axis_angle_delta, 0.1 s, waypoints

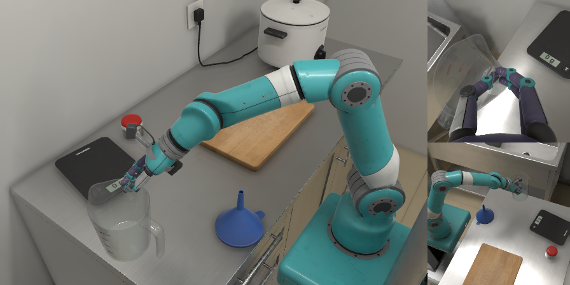R 466 336 1080, 50 52 -70, 57 -80 -19, 0, tips 0 -7 122, 10 3 121, -10 6 123. Camera -21 695 1694, 45 -61 -65, -80 -60 0

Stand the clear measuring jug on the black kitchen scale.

position: 3.1 -1.7 0.2; rotation: 0.03 0.03 -1.00 4.5; gripper: 0.1; thumb: 0.0 2.3 -1.5; index: 0.0 -1.4 -0.7; middle: 0.0 -2.0 -1.1
